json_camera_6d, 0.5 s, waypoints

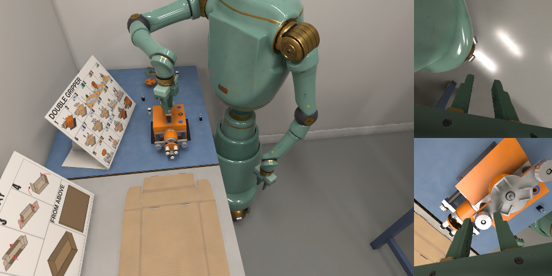R -157 -122 1040, -4 70 72, 33 -67 67, 34. L 292 254 1384, -3 70 71, 63 57 -53, 30. Base. Camera 1638, 3 -70 -71
{"right": {"position": [-0.157, -0.122, 1.040], "rotation": [-0.942, -0.263, 0.206, 0.332, -0.666, 0.668], "gripper": 0.034}, "left": {"position": [0.292, 0.254, 1.384], "rotation": [0.777, -0.432, 0.458, 0.629, 0.569, -0.530], "gripper": 0.030}, "base": [0.000, 0.000, 0.000]}

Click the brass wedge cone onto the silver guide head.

{"right": {"position": [-0.157, -0.122, 1.040], "rotation": [-0.943, -0.263, 0.205, 0.331, -0.666, 0.668], "gripper": 0.033}, "left": {"position": [0.292, 0.254, 1.384], "rotation": [0.777, -0.432, 0.458, 0.629, 0.569, -0.530], "gripper": 0.030}, "base": [0.000, 0.000, 0.000]}
